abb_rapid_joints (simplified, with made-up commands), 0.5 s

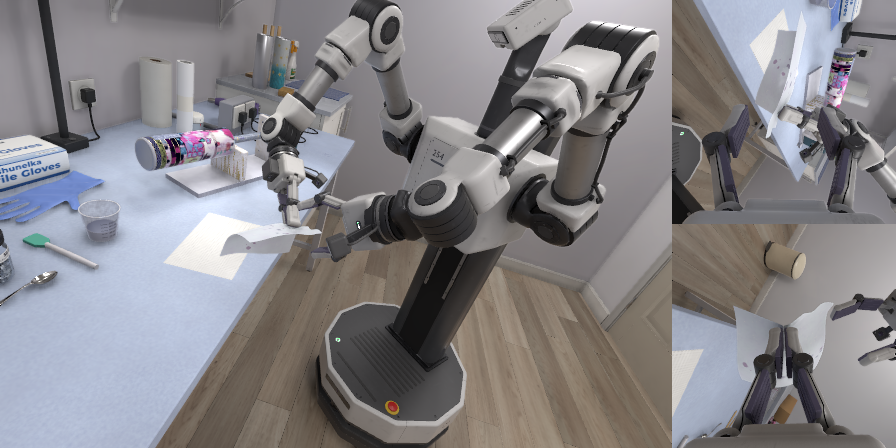R joints 139 -7 109 95 -58 -74, 582 -30 133, 26 83 -50, -18 55 82, 1. L joints 143 0 99 73 -55 -34, 614 78 189, 23 -79 -57, 18 -54 82, 69. Torso joints 522. Camera 931 453 485, -61 -63 -49, -78 58 23
T_ROB_R: MoveAbsJ [139.3,-7.1,108.6,94.6,-58.2,-73.6], v10, fine, tool0;
T_ROB_R: g_MoveTo 1.5;
T_ROB_L: MoveAbsJ [143.4,0.0,98.7,73.3,-55.1,-34.1], v10, fine, tool0;
T_ROB_L: g_MoveTo 69.2;
Set_torso [521.9];

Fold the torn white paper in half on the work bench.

T_ROB_R: MoveAbsJ [139.3,-7.1,108.7,94.6,-58.3,-73.6], v10, fine, tool0;
T_ROB_R: g_MoveTo 0.0;
T_ROB_L: MoveAbsJ [135.0,-6.9,89.7,76.7,-59.5,-31.7], v150, fine, tool0;
T_ROB_L: g_MoveTo 55.2;
